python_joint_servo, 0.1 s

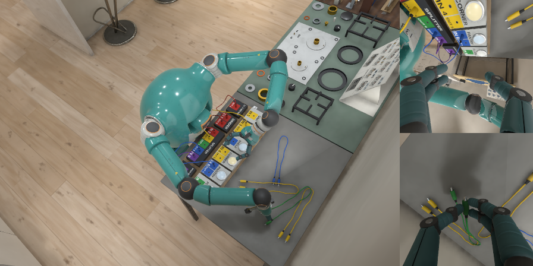R joints 98 44 -62 57 85 -91 -116, 652 -182 72, 8 7 -99, -86 52 -3, 6, tips 0 -13 145, 12 10 147, -12 10 146. L joints 119 55 -88 99 -27 56 36, 394 -61 199, -37 -67 -64, 93 -33 -19, 69, tips 0 44 145, 12 -42 147, -12 -42 146. Torso joints 442. Base. Camera 778 -516 1475, -39 30 -87, 77 62 -13
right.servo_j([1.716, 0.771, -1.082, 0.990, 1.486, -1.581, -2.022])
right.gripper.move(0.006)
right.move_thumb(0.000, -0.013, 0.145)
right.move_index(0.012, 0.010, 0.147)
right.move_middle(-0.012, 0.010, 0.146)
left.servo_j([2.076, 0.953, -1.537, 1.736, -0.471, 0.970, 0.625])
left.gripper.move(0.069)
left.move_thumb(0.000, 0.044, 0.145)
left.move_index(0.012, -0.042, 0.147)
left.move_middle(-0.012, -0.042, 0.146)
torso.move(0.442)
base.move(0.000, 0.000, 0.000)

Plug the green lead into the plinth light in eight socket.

right.servo_j([1.730, 0.871, -0.981, 1.121, 1.526, -1.575, -1.652])
right.gripper.move(0.000)
right.move_thumb(0.000, 0.004, 0.138)
right.move_index(0.012, -0.002, 0.141)
right.move_middle(-0.012, -0.003, 0.140)
left.gripper.move(0.070)
left.move_index(0.012, -0.043, 0.147)
left.move_middle(-0.012, -0.043, 0.146)
